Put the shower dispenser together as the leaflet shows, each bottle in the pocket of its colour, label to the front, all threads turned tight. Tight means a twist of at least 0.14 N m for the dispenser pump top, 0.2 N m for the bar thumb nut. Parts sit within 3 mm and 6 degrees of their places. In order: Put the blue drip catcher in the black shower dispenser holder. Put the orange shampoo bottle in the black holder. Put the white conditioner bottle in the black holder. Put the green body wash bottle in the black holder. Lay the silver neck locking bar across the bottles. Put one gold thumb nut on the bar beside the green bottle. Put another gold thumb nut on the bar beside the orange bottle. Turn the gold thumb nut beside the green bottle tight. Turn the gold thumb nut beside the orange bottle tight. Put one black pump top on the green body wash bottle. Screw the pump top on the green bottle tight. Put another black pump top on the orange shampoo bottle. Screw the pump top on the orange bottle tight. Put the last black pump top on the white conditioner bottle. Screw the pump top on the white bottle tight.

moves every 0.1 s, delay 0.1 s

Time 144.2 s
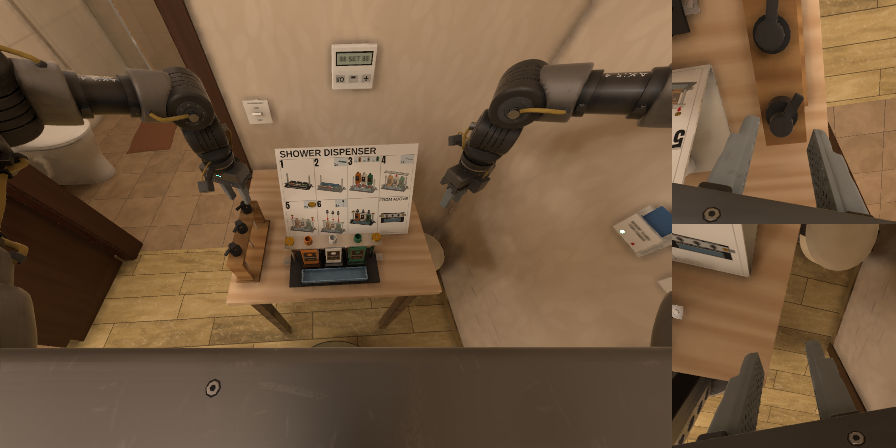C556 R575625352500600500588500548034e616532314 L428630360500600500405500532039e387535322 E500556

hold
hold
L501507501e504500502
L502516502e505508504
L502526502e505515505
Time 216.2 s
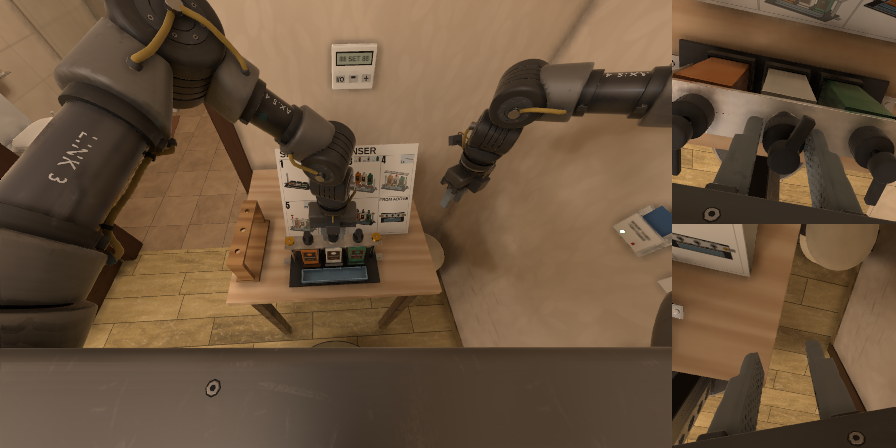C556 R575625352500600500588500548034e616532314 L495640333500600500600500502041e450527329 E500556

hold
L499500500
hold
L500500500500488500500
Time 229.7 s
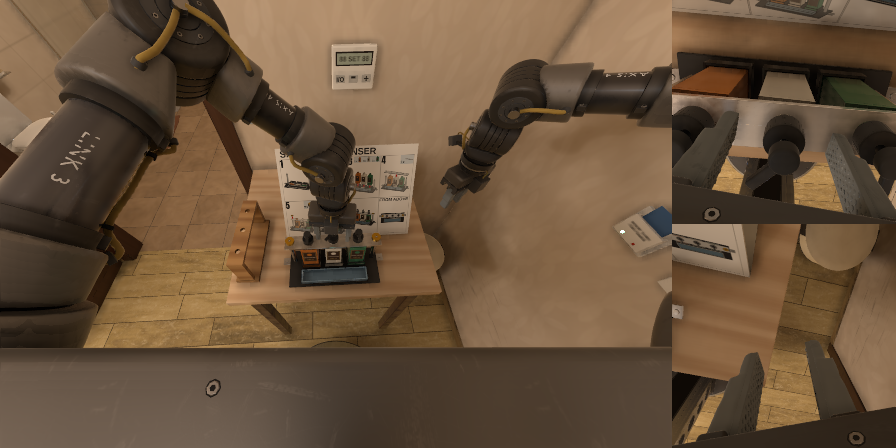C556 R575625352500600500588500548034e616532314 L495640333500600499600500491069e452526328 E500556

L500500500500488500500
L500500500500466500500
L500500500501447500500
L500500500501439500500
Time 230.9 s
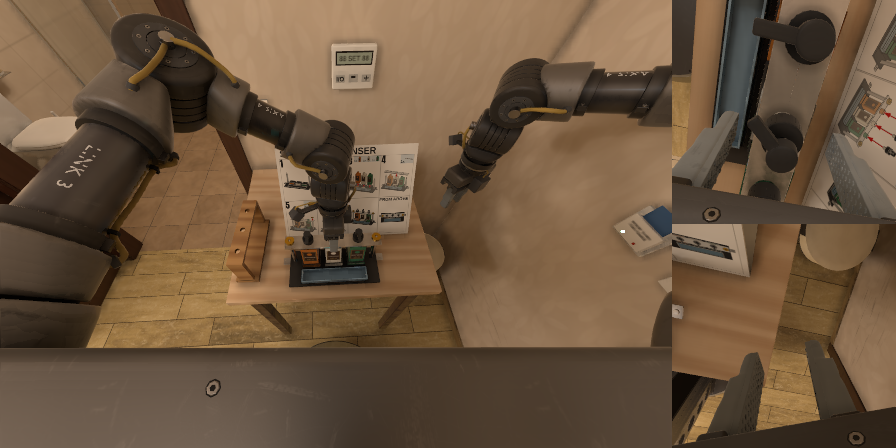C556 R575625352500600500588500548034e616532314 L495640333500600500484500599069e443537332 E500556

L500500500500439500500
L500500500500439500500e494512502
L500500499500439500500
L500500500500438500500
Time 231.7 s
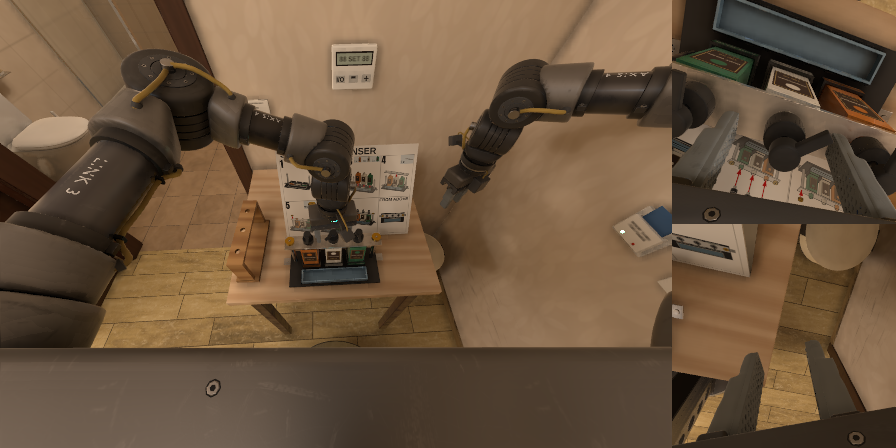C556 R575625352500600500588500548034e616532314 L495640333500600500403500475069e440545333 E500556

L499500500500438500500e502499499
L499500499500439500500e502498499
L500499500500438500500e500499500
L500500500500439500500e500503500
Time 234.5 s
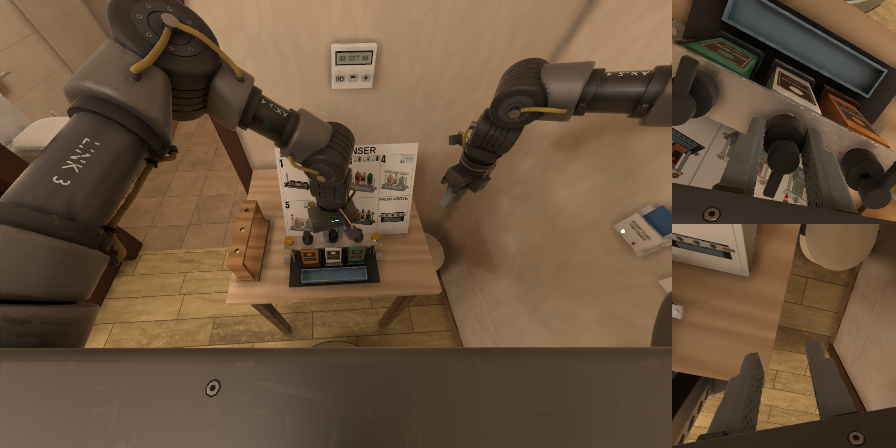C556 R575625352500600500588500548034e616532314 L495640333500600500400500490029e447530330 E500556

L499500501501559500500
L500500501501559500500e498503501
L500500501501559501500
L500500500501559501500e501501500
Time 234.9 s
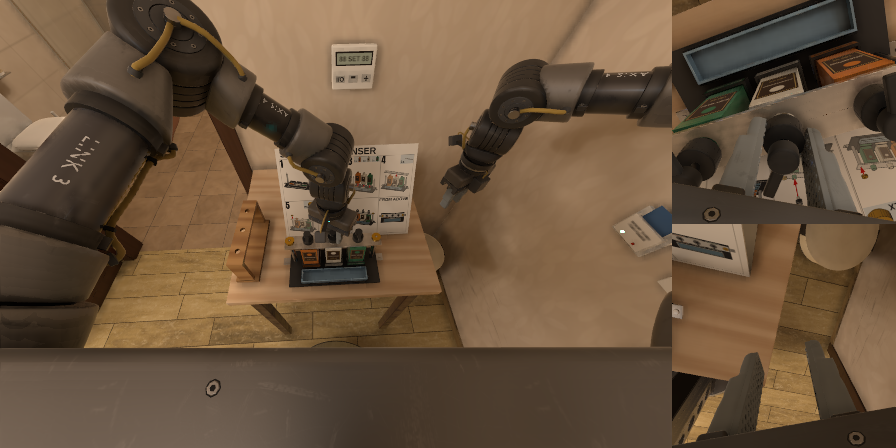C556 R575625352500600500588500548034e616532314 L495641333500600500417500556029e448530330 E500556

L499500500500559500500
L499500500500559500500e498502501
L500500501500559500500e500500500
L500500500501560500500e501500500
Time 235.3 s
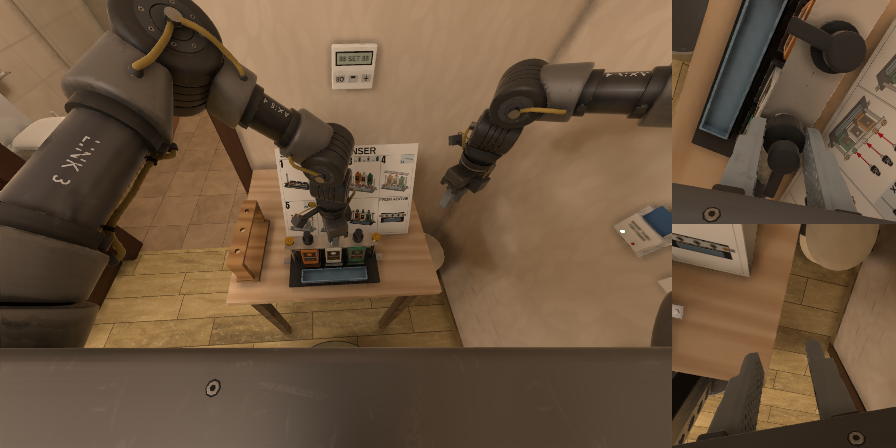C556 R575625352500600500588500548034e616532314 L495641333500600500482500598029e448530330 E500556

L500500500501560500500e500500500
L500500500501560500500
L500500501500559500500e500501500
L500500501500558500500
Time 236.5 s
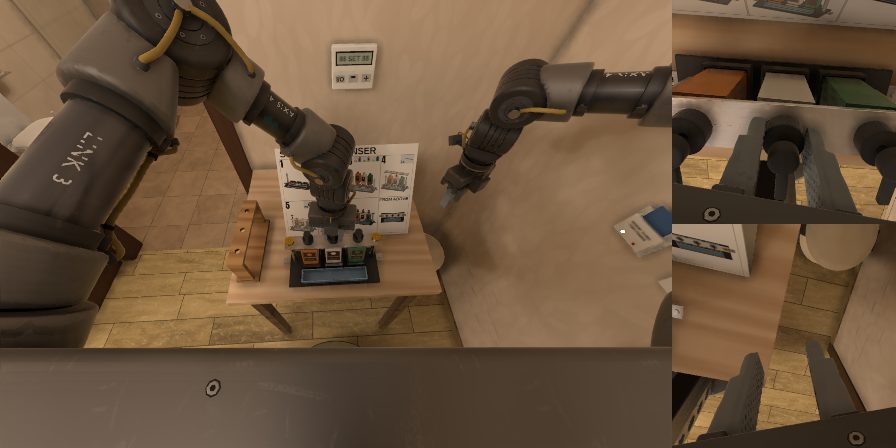C556 R575625352500600500588500548034e616532314 L495641333500600500599500489029e452526328 E500556

hold
hold
L500500500500500500511
hold
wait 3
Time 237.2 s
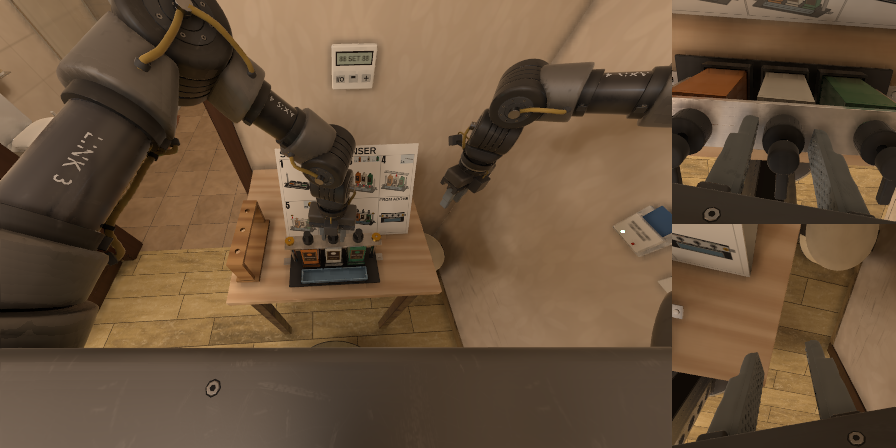C556 R575625352500600500588500548034e616532314 L495641333500600500599500489040e452526328 E500556

hold
L499492500
L499482500
L497465500500497500500
L493453499500494500500
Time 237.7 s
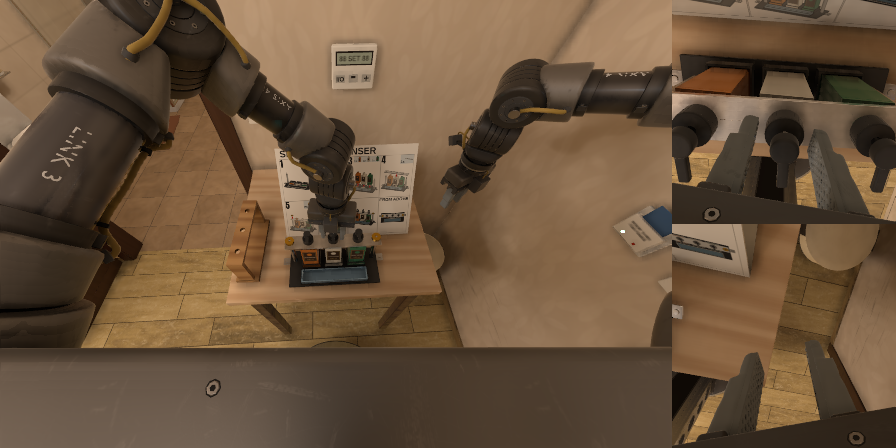C556 R575625352500600500588500548034e616532314 L495637333500600500599500489040e451523328 E500556

L481448499500490500500
L470452499500487500500
L469464500499488500500
L476476500499491500500
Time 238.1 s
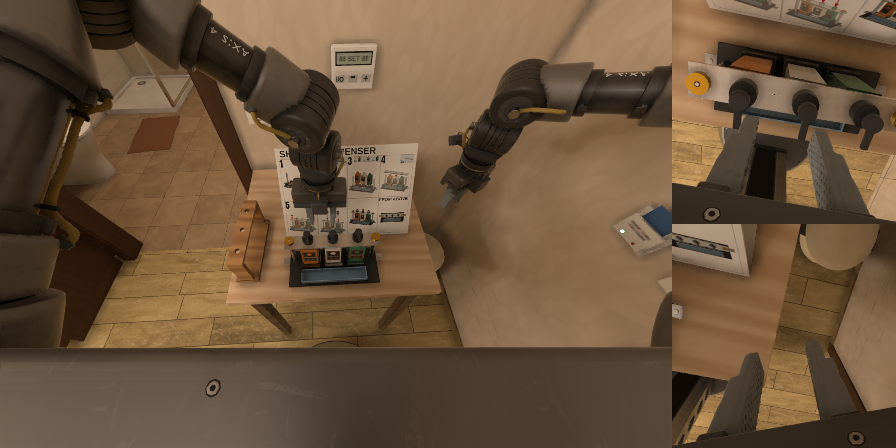C556 R575625352500600500588500548034e616532314 L487618333500600500600500503040e441509324 E500556

L487489500
L496496500
hold
hold
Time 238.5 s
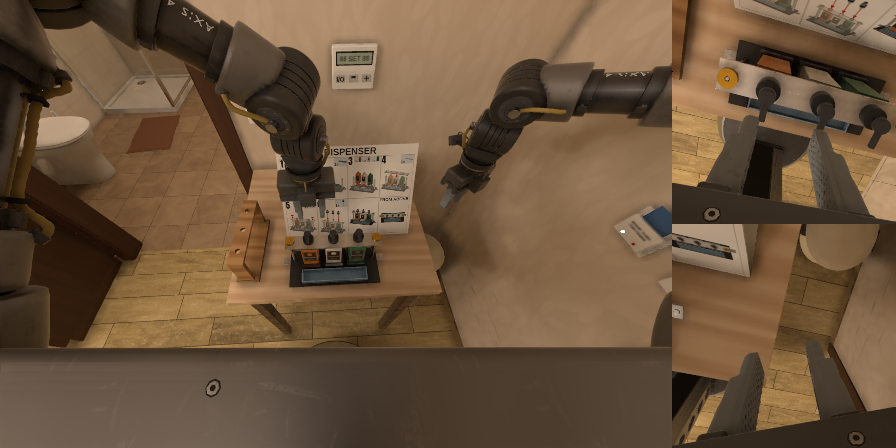C556 R575625352500600500588500548034e616532314 L482613333500600500600500509040e434504322 E500556

hold
hold
hold
hold
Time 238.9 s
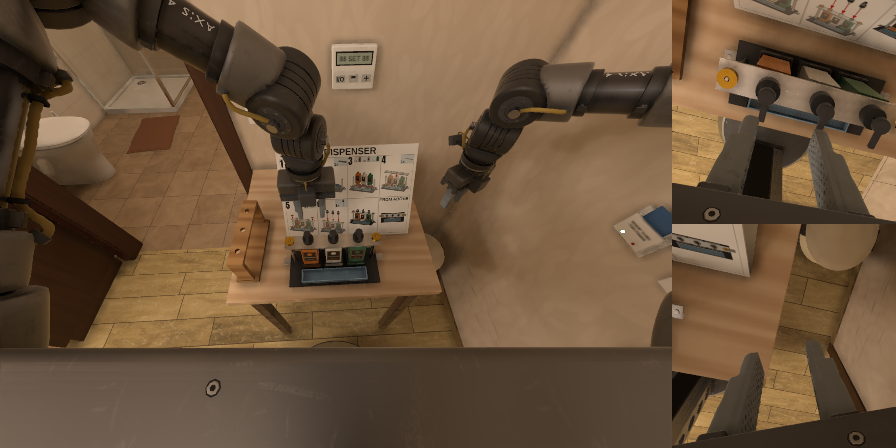C556 R575625352500600500588500548034e616532314 L482613333500600499600500509040e435504322 E500556

hold
hold
hold
hold
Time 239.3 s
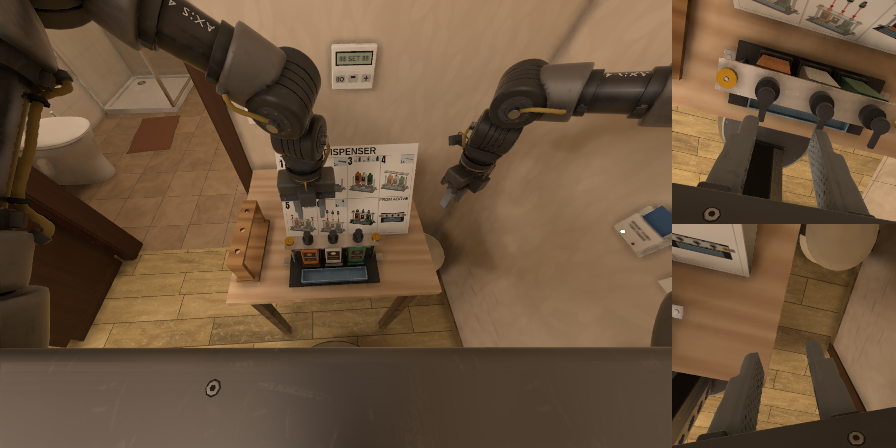C556 R575625352500600500588500548034e616532314 L482613333500600499600500509040e434504322 E500556

hold
hold
hold
hold
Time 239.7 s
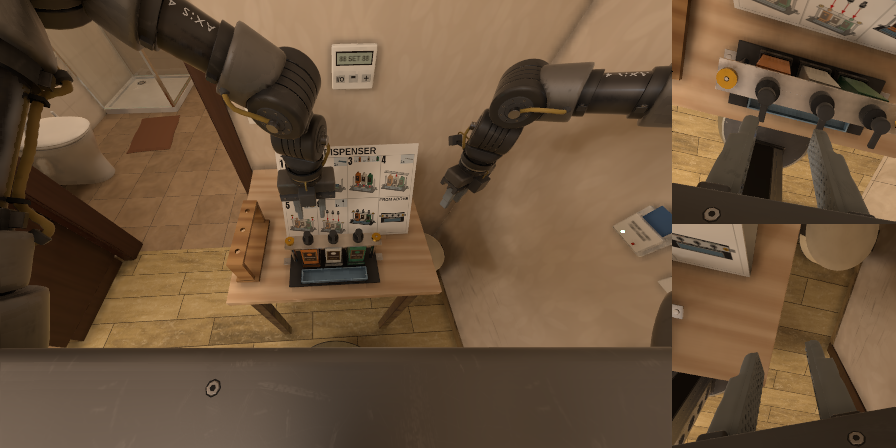C556 R575625352500600500588500548034e616532314 L482613333500600499600500509040e434504322 E500556

hold
hold
hold
hold
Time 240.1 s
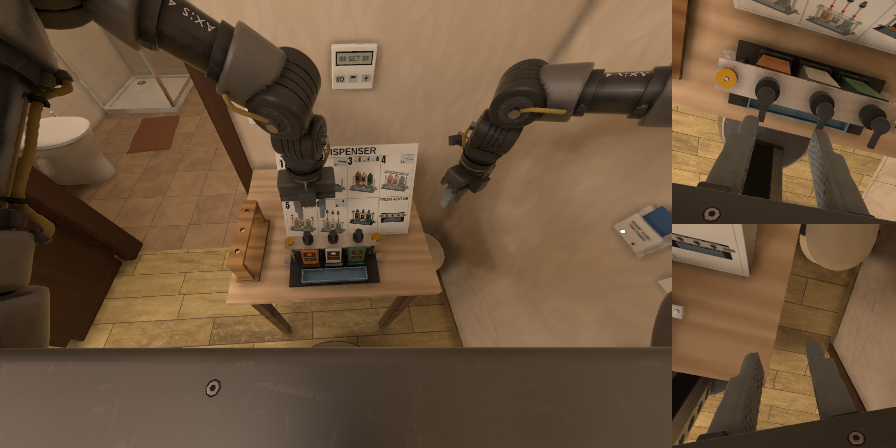C556 R575625352500600500588500548034e616532314 L482613333500600499600500509040e434504322 E500556

done
